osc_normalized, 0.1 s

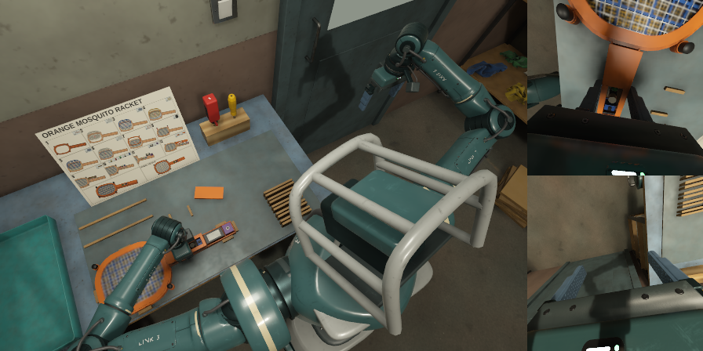R 382 -398 325, 0 0 -100, 0 100 0, 110. L 320 320 54, 0 0 -100, 100 0 0, 45. Base. Camera 28 225 989, 38 -25 -89, -48 -88 3

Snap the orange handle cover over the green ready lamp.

[0.000, 0.000, 0.000, 0.000, 0.000, 0.000, -1.00, -0.003, -0.003, -0.012, 0.000, 0.000, 0.000, 0.36, 0.000, 0.000, 0.000]
